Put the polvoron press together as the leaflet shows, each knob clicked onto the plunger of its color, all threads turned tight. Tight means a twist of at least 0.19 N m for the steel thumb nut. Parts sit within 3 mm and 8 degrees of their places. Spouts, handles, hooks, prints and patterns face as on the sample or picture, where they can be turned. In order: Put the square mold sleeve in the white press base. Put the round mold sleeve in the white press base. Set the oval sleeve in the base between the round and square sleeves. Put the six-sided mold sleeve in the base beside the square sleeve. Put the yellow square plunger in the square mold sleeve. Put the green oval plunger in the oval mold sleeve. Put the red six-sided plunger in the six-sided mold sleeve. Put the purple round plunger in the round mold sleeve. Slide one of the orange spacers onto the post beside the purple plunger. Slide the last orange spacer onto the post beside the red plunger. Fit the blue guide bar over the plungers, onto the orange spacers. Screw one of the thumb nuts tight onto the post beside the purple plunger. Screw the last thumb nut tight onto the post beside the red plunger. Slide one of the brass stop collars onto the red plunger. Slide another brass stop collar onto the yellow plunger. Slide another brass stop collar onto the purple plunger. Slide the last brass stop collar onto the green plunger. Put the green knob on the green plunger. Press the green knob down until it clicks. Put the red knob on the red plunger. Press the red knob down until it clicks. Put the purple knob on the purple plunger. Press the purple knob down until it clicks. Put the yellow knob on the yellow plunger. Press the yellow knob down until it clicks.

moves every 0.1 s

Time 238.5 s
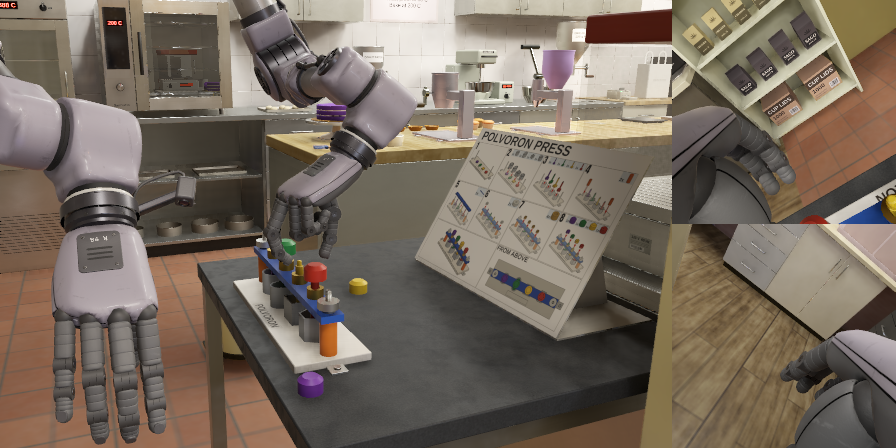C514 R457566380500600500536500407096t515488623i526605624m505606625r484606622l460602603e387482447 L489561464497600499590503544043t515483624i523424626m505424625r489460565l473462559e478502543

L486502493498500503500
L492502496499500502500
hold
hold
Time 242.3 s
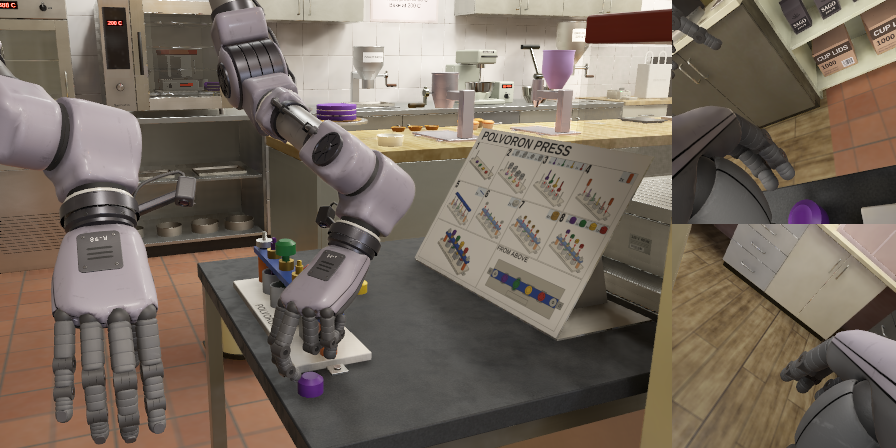C514 R457566380500600500536500407096t515488623i526605624m505606625r484606622l460602603e387482447 L492586433500600501569500572052t515487625i523420626m505420625r489460566l473462559e468504507

hold
L500507499t500498500i500502500m500502500
L500513499t500495500i500505500m500505500
L500514499t500495500m500505500
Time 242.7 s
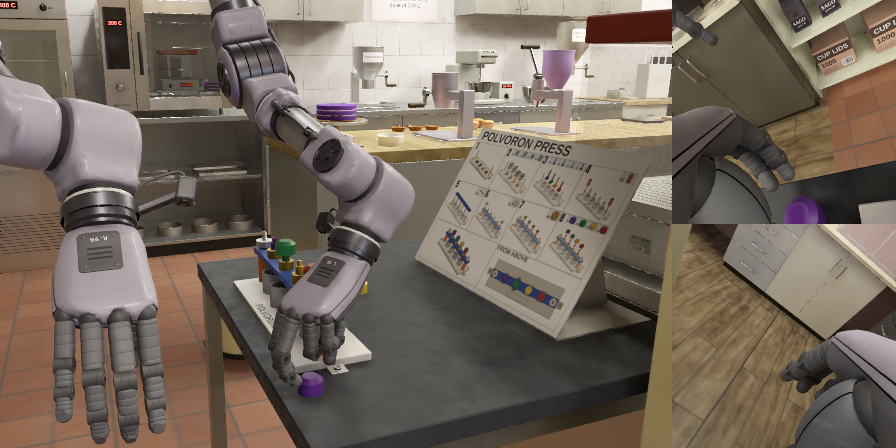C514 R457566380500600500536500407096t515488623i526605624m505606625r484606622l460602603e387482447 L492588433500600500569500572048t515485625i523422626m505422625r489460566l473462559e469503506

L500512501t500495500i499506500m500505500
L500509500t500495500i499506500m500505500
L500507500t500495500i499506500m500505500
Lt500495500i499506500m500505500
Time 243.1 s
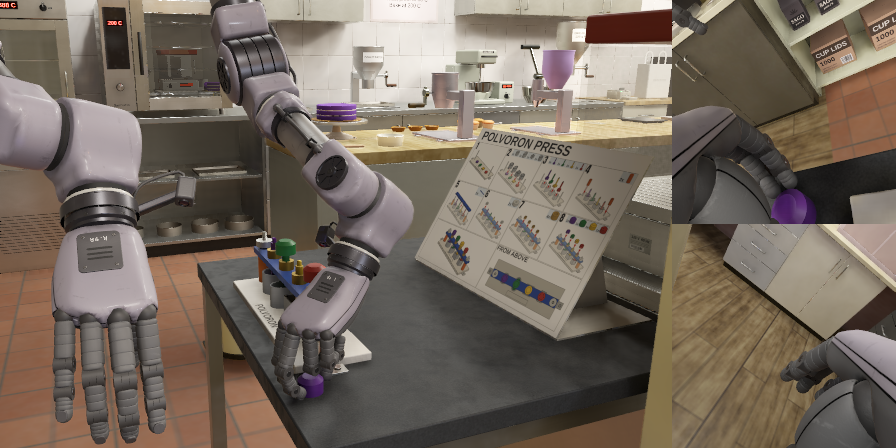C514 R457566380500600500536500407096t515488623i526605624m505606625r484606622l460602603e387482447 L492592433500600501569499572034t515479625i523430626m505428625r489460566l473462559e469502502

Lt500495500i499506500m500505500
Lt500495500i499506500m500505500
Lt500500499i500502500m500505500
Li500501499m500505500
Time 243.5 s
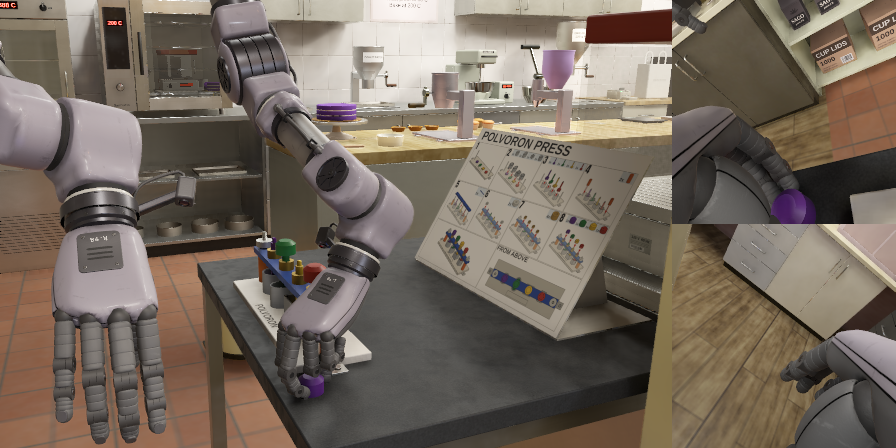C514 R457566380500600500536500407096t515488623i526605624m505606625r484606622l460602603e387482447 L492592433500600500569499572027t515476625i522434626m505434625r489460566l473462559e469502502

Lt501496499i500504499m500501500
Lt501486497i499508498m500502498r500499499l500500499
Lt502477495i499511497m500506497r500500497l500500497
L500498500t502474493i499514496m500510496
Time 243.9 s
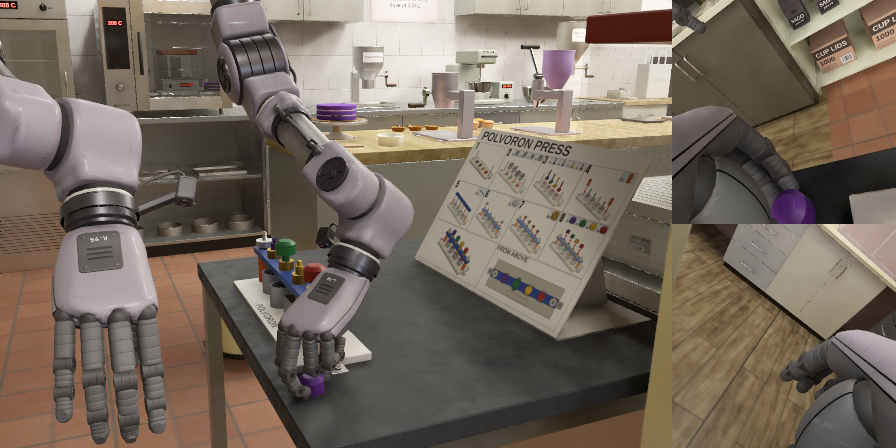C514 R457566380500600500536500407096t515488623i526605624m505606625r484606622l460602603e387482447 L492593433500600501569499572025t514476624i522435626m505435625r489460565l473462559e469502502

L500486501t503475493m500510496r500500497l500500498
L500473503i499515496r500500497l500500498
L498462509i499515495l500500498
L497457514r500500497l500500498
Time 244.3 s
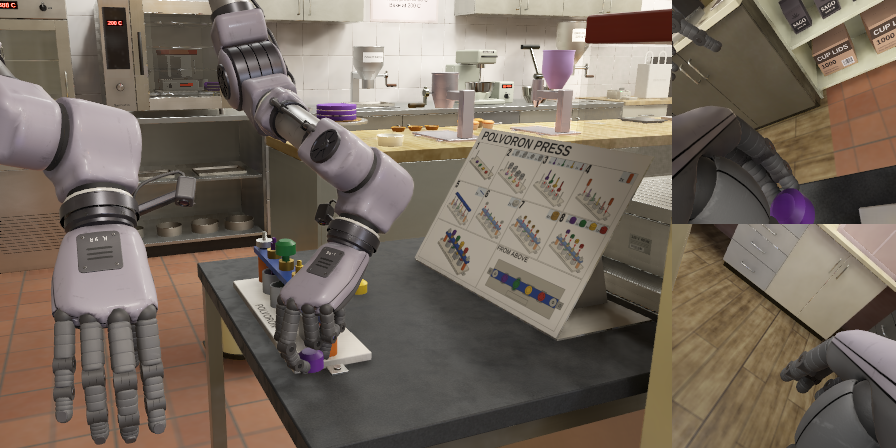C514 R457566380500600500536500407096t515488623i526605624m505606625r484606622l460602603e387482447 L491585434500600500569499572024t514474624i522435626m505435625r489460561l473462555e468505511

L495459520
L494465525500500501500t504476493r500499497l500499498
L492470533
L491474541
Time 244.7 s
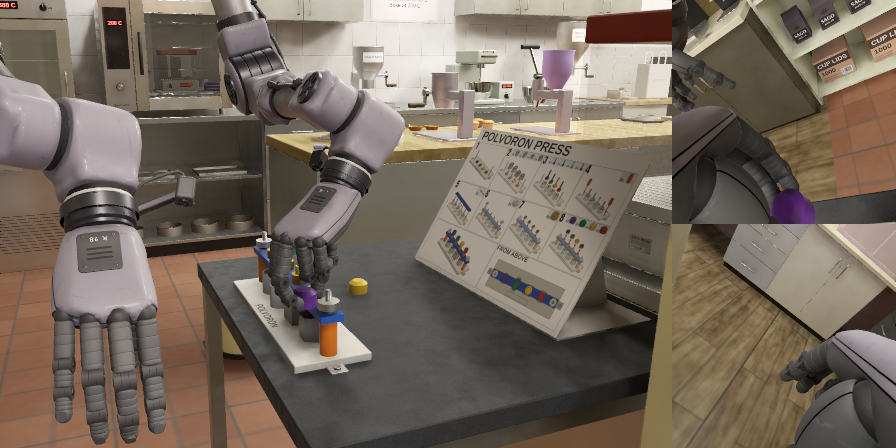C514 R457566380500600500536500407096t515488623i526605624m505606625r484606622l460602603e387482447 L489568442500600500569500572024t514474624i522435626m505435625r488459558l473461553e468507529

L489480547r500499499l500499498
L488485551
L487491553
L487496553r500499499l500499500
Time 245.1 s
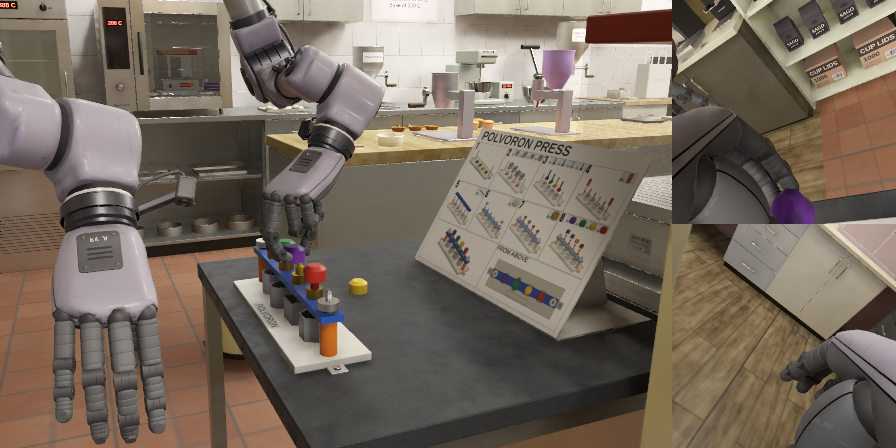C514 R457566380500600500536500407096t515488623i526605624m505606625r484606622l460602603e387482447 L484560465501600500569500572024t514474624i522435626m505435625r488458556l472460551e472502554

L487499554
L488500554
L488500553
L488501553
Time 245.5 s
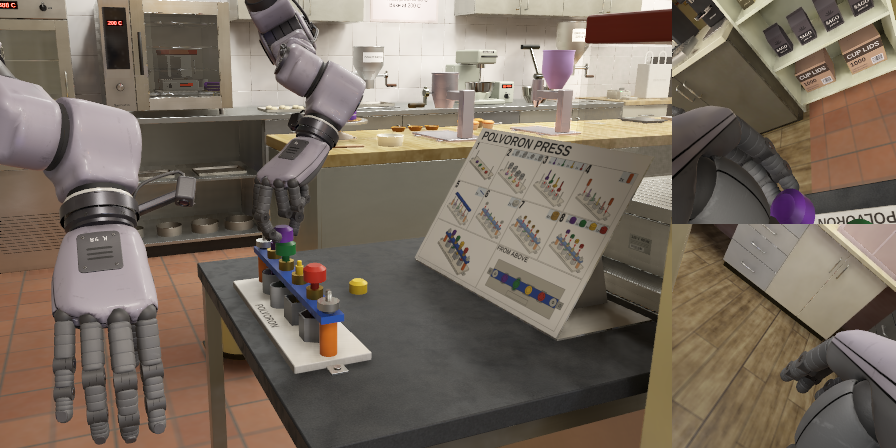C514 R457566380500600500536500407096t515488623i526605624m505606625r484606622l460602603e387482447 L479559488500600500569500572024t514474624i522435626m505435625r488457556l472460551e478487578

L488501552
L488503551
L491508540
L493513527
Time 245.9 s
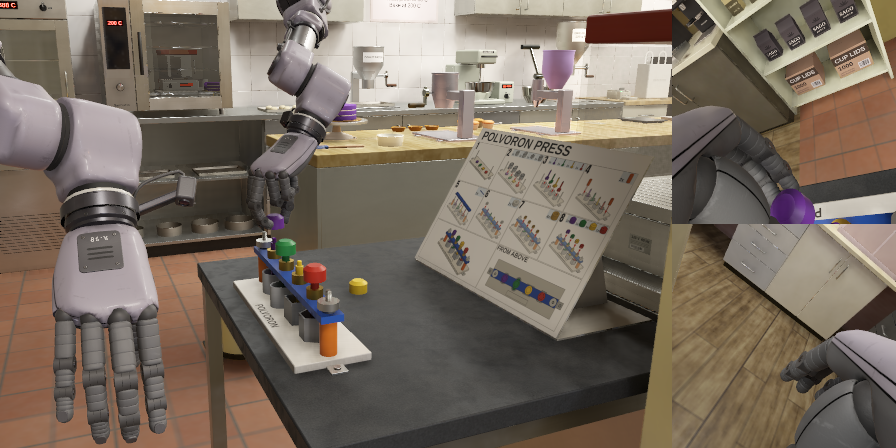C514 R457566380500600500536500407096t515488623i526605624m505606625r484606622l460602603e387482447 L475561509500600500569500572024t514474624i522435626m505435625r488457556l472460551e484469592

L497510511
hold
hold
hold
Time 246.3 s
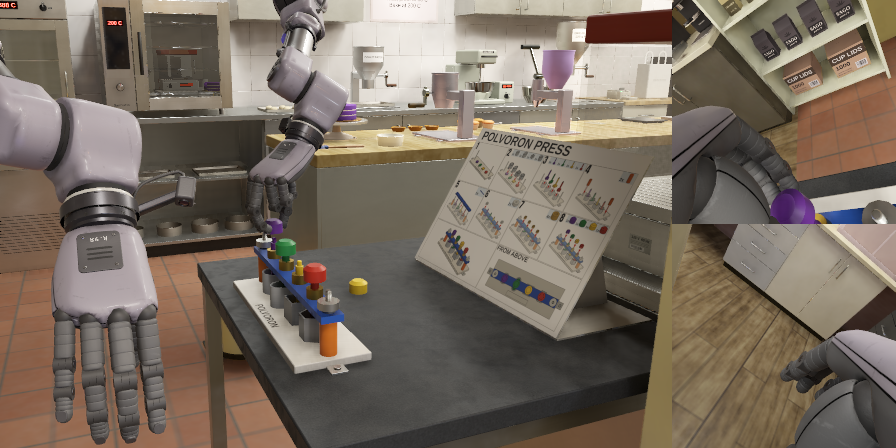C514 R457566380500600500536500407096t515488623i526605624m505606625r484606622l460602603e387482447 L474563511500600500569500572024t514474624i522435626m505435625r488457556l472460551e483469593

hold
L501502501
L502504501
L501505501
L500505500
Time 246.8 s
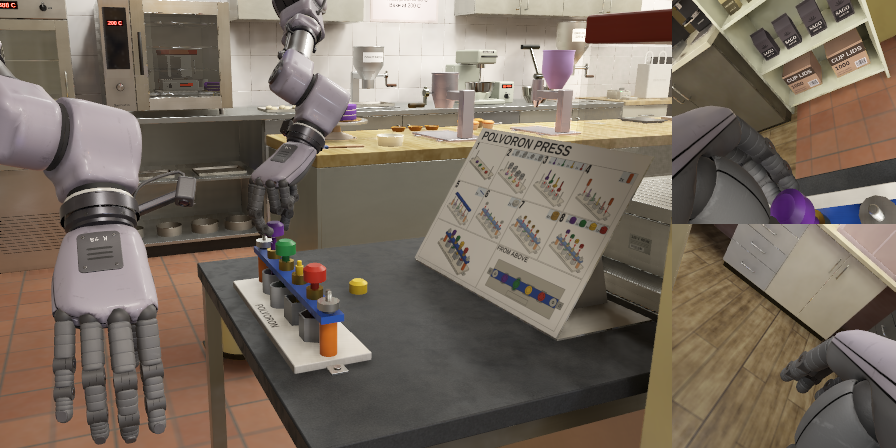C514 R457566380500600500536500407096t515488623i526605624m505606625r484606622l460602603e387482447 L474565512500600500569500572024t514474624i522435626m505435625r488457556l472460551e482470592

L500505500
L500504500
L501504500
L500505500
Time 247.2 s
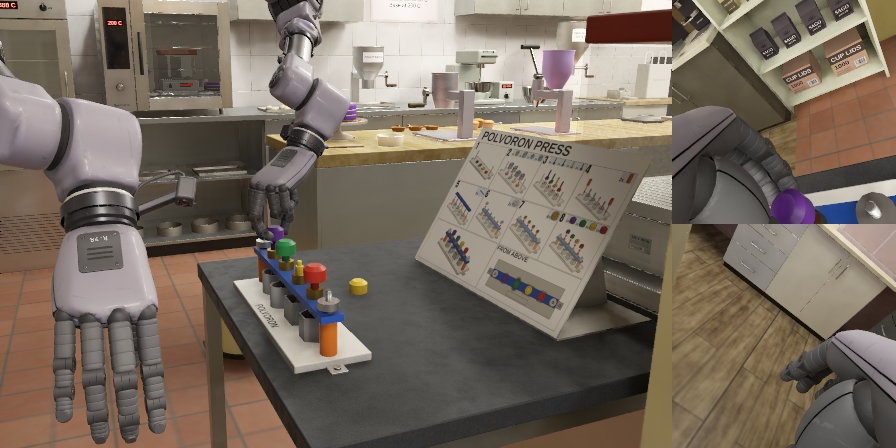C514 R457566380500600500536500407096t515488623i526605624m505606625r484606622l460602603e387482447 L474567512500600500569500572024t514474624i522435626m505435625r488457556l472460551e480472592

L500505500
L500504500
Lt505476492
L500500500
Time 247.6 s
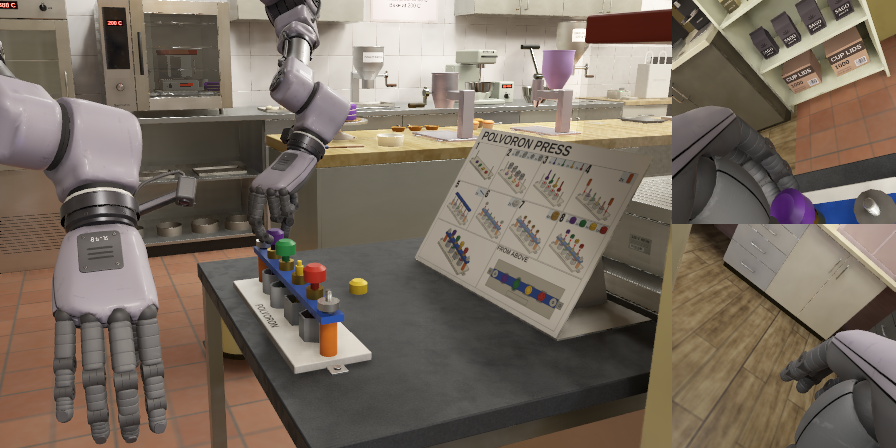C514 R457566380500600500536500407096t515488623i526605624m505606625r484606622l460602603e387482447 L474568512500600500569500572024t514475624i522435626m505436625r488457556l472460551e479473592

hold
hold
hold
hold
hold
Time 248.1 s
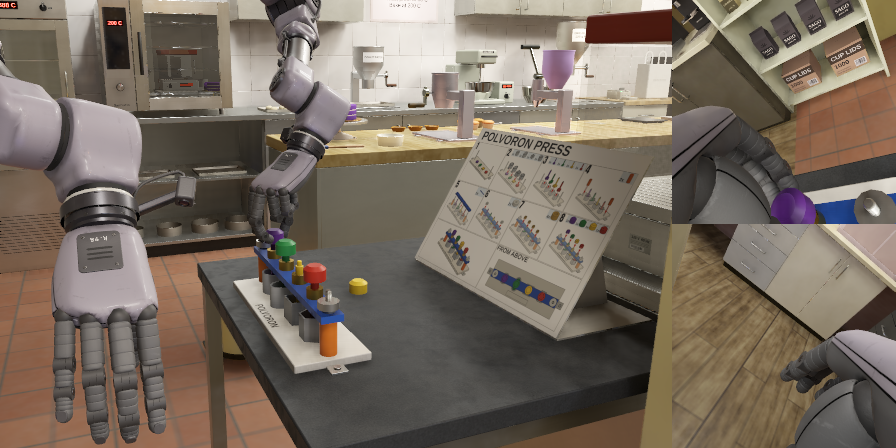C514 R457566380500600500536500407096t515488623i526605624m505606625r484606622l460602603e387482447 L474568512500600500569500572024t516474624i522435626m505436625r488457556l472460551e479473592

L500499500t501485497i499509498m500506498
Lt500497500i500502500m500501500
L500499500t500501500i500499500m500499500
hold
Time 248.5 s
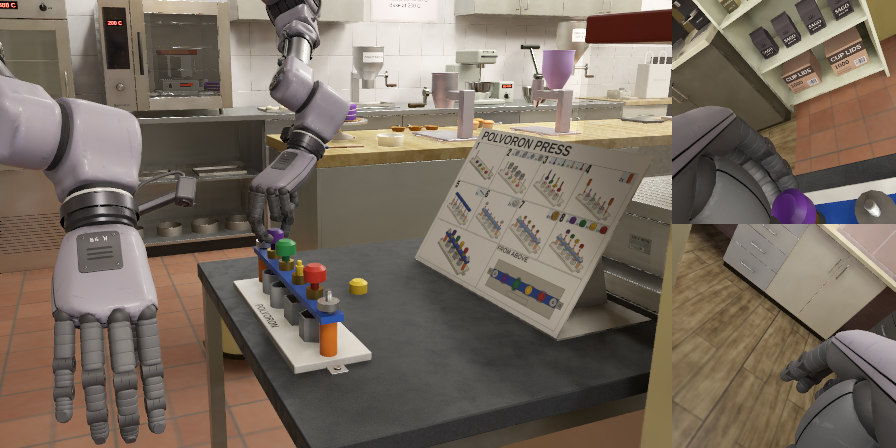C514 R457566380500600500536500407096t515488623i526605624m505606625r484606622l460602603e387482447 L474568512500600500569500572027t515477625i522433626m505435625r488457556l472460551e479473592

Lt500500499i500499499m500499499
Lt500500499m500499500
Lt500503500i500496500m500496500
L500499500t500507500i501491500m500491500r500501504l500502503
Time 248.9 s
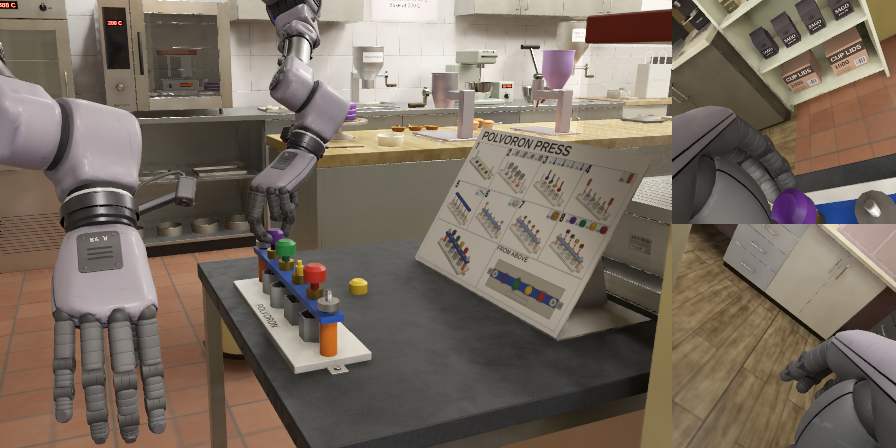C514 R457566380500600500536500407096t515488623i526605624m505606625r484606622l460602603e387482447 L474567512500600500569500572032t515478624i522430626m505432625r488457556l472460551e479473592

L500495500m500492500r500501505l500501504
L500491500t500503500r500501506l500501504
L499487499500500501500i500499500r500501505l500501505
L497487497499500501500r500501505
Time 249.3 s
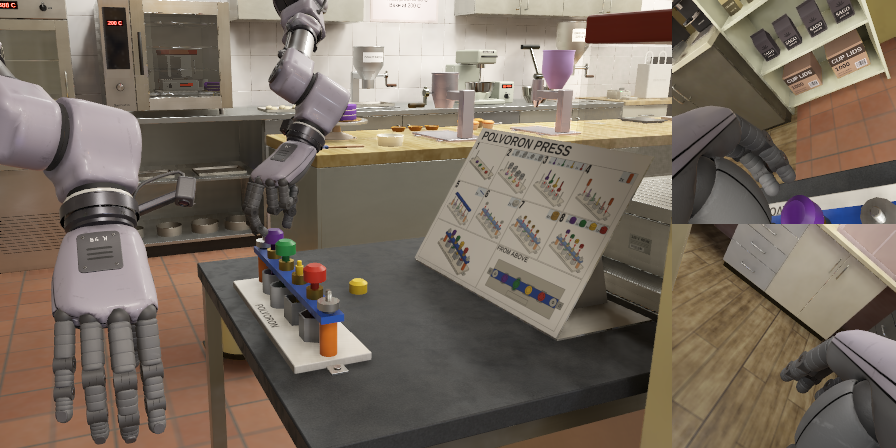C514 R457566380500600500536500407096t515488623i526605624m505606625r484606622l460602603e387482447 L474563511499600500569500572043t515483624i523424625m505425625r489459563l473462557e483469592

L493490493498500502500t500499500l500501503
L490495489497500503500m500499501
L489498487497500503500
L490500489497500502500
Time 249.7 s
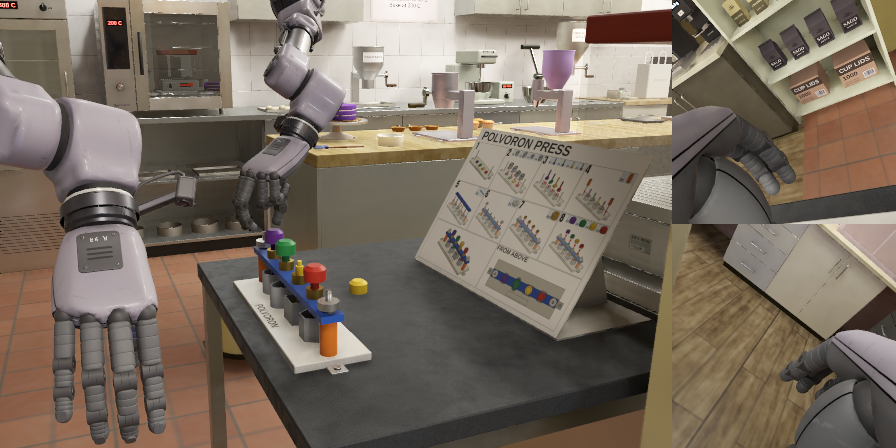C514 R457566380500600500536500407096t515488623i526605624m505606625r484606622l460602603e387482447 L470561507496600496569506572043t515482624i523424626m505424626r489460566l473462559e482471592

L494501494
L498501498
hold
hold
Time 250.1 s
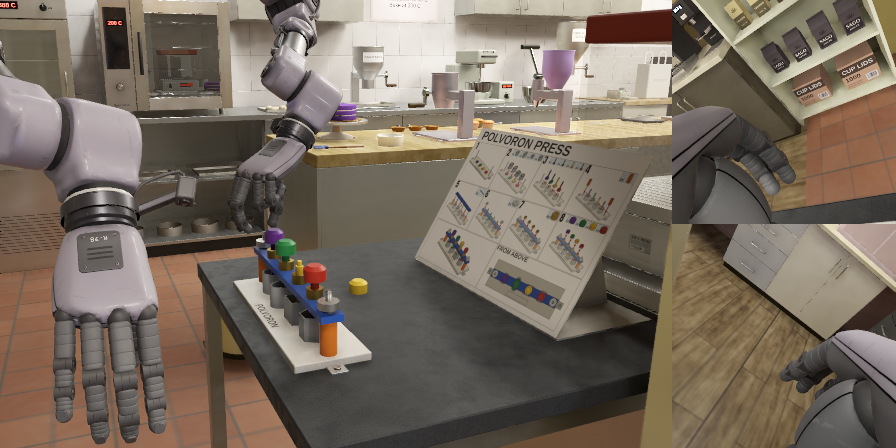C514 R457566380500600500536500407096t515488623i526605624m505606625r484606622l460602603e387482447 L469562506495600495569507572043t515482624i523424626m505424626r489460566l473462559e479473592

L500502500
L501503500
L500505500
L499507501
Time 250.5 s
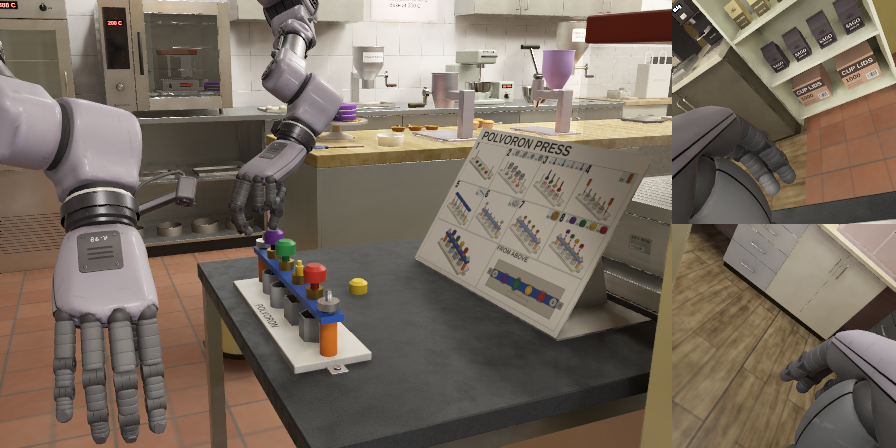C514 R457566380500600500536500407096t515488623i526605624m505606625r484606622l460602603e387482447 L469563506496600495569507572042t515482624i523424626m505424626r489460566l473462559e478474592

L498509502
L498512502
L498514503t500501501
L497515503t499502502
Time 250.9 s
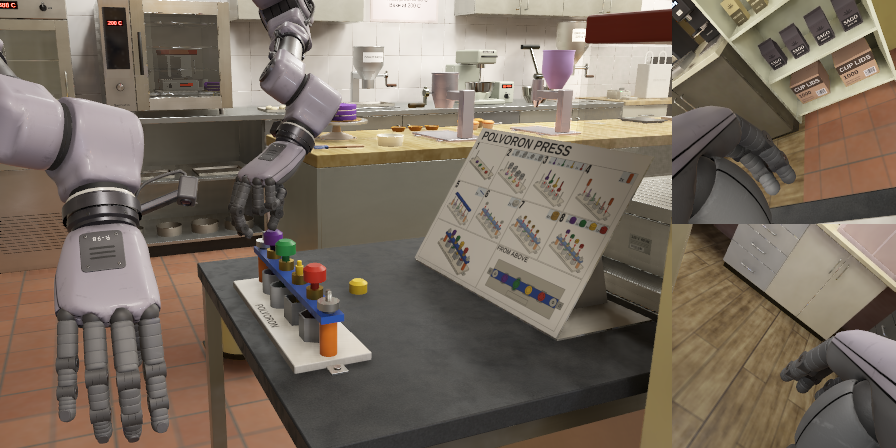C514 R457566380500600500536500407096t515488623i526605624m505606625r484606622l460602603e387482447 L469563506497600496569505572041t515480623i523424626m505424626r489460566l473462559e475476592

L497516503
L497515503t499504503
L498511502
L499506501t500505502
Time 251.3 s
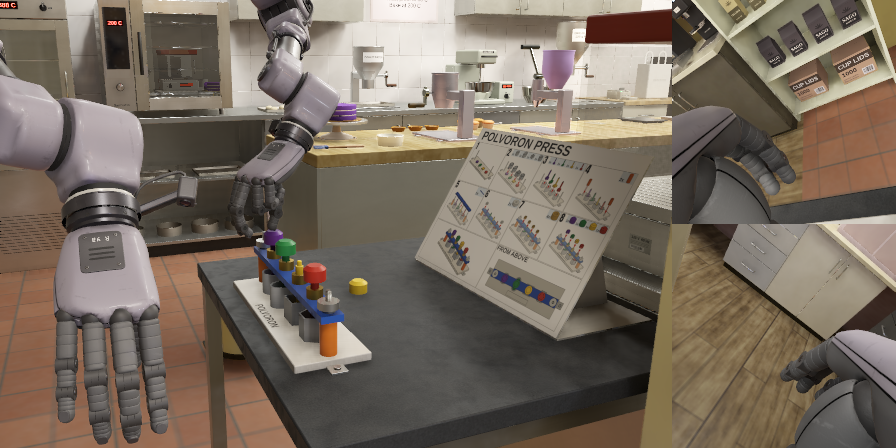C514 R457566380500600500536500407096t515488623i526605624m505606625r484606622l460602603e387482447 L469563506498600497569504572041t515480624i523424626m505424626r489460566l473462559e475476592

L500500500t500505502
L500495499t500505501
L500495499
Lt500500499
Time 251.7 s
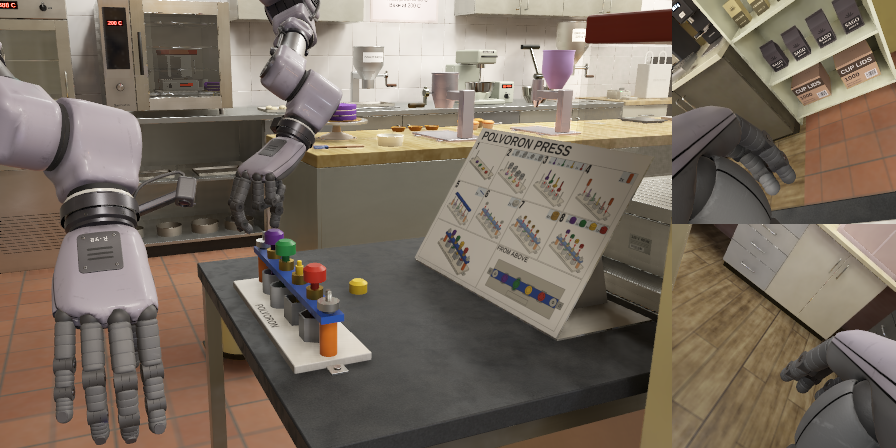C514 R457566380500600500536500407096t515488623i526605624m505606625r484606622l460602603e387483447 L469561506496600496569506572046t514485626i523424626m505424626r489460566l473462559e479473592

Lt501498499
Lt501497499
L502499501t500500499i500499500m500499500
L508494503t500504500i500496500m500496500
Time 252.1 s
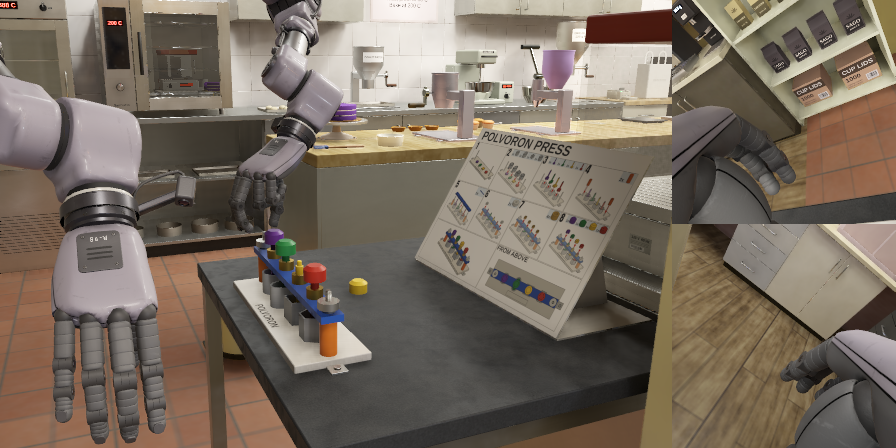C514 R457566380500600500536500407096t515488623i526605624m505606625r484606622l460602603e387482447 L470561506495600495569507572044t515483624i523424626m505423626r489460566l473462559e480472592

L517490506t500504500
L530496510501500499500
L541506513502500499500
L546514515502500498500i500499500
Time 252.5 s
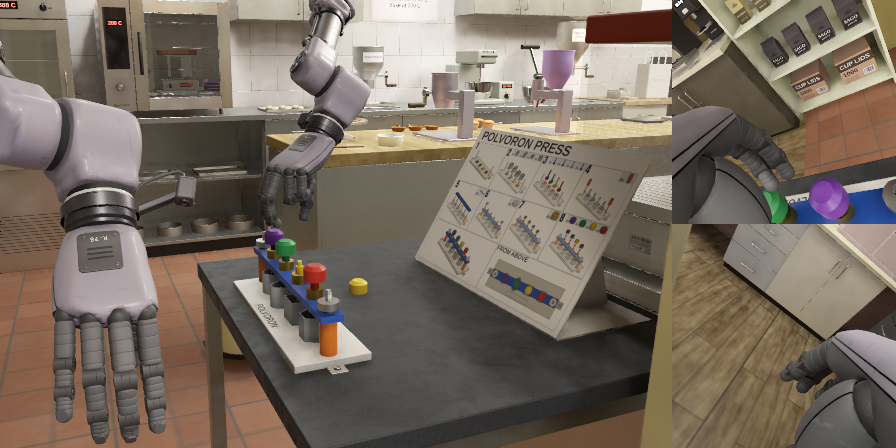C514 R457566380500600500536500407096t515488623i526605624m505606625r484606622l460602603e387482447 L483561511497600497569504572051t515486625i523420626m505420626r489460566l473462559e497459587

L546519515
L544525514501500498500
L542528513502500498500
L537533512
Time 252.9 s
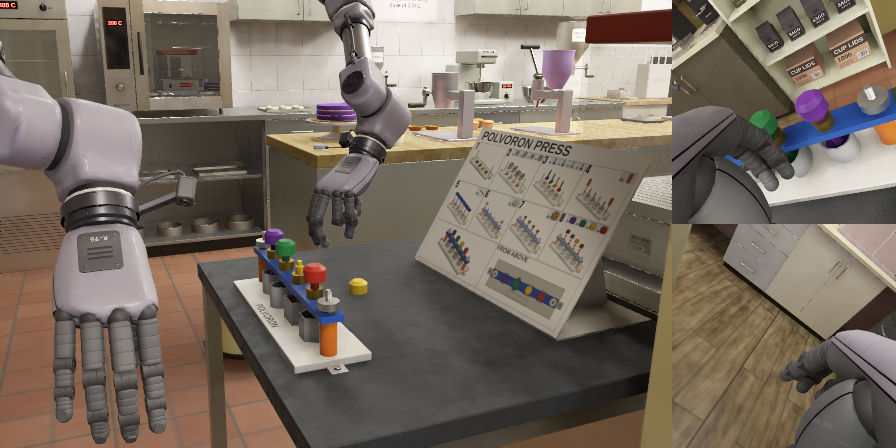C514 R457566380500600500536500407096t515488623i526605624m505606625r484606622l460602603e387482447 L502572517499600499569501572052t515487625i524420626m505420626r489460566l473462559e501461582

L532537511501500499500
L520535507501500499500
L510528504
L504516502
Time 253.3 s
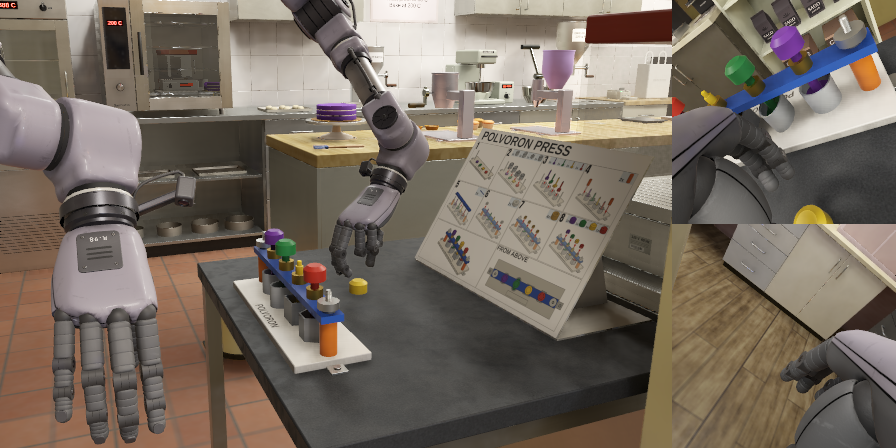C514 R457566380500600500536500407096t515488623i526605624m505606625r484606622l460602603e387482447 L509584519499600500569501572052t515487625i524420626m505420626r489460566l473462559e494477577

L502507501
hold
hold
L499506500t500498500i500502500m500502500
